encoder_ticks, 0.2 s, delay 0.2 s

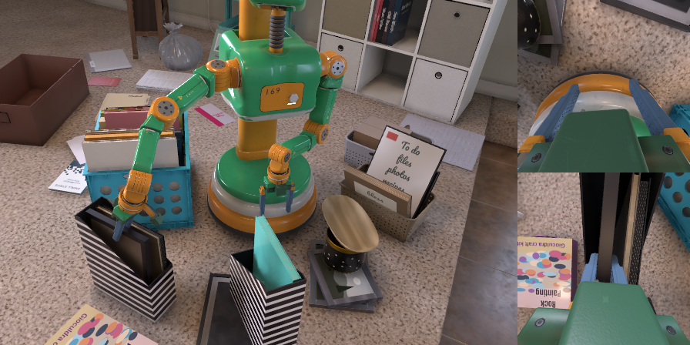R joints 79 59 -118 42 92 -70 126, 305 -517 277, -24 -31 -92, -67 73 -7, 18. L joints 8 -7 -55 90 2 -100 56, 226 -31 183, 0 0 -100, 0 -100 0, 80. Torso joints 252. Camera 1236 -441 1159, -76 26 -60, 29 95 4
2952,2718,708,2527,3093,1252,3484,18,2134,1965,1420,3070,2072,910,2683,80,252

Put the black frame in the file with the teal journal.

3015,2749,707,2584,3059,1204,3500,0,2133,1966,1420,3070,2072,911,2683,80,252
